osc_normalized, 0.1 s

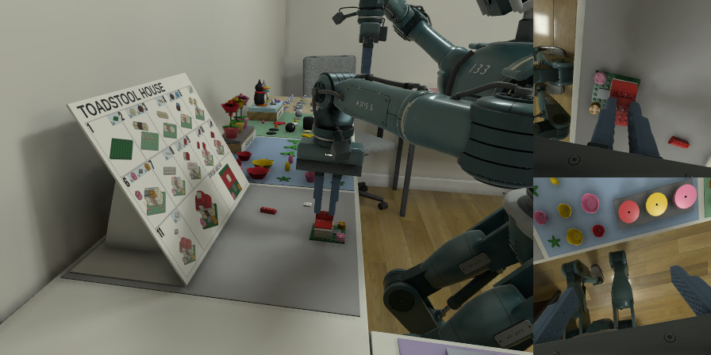R 329 -208 258, 0 0 -100, 0 -100 0, 110. L 393 260 59, 3 -1 -100, 100 -2 3, 15. Base. Camera 367 942 363, 18 -92 -35, -98 -20 1

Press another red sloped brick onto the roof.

[0.000, 0.000, 0.000, 0.000, 0.000, 0.000, -1.00, 0.000, 0.001, -0.023, -0.002, 0.003, 0.000, 0.73, 0.000, 0.000, 0.000]
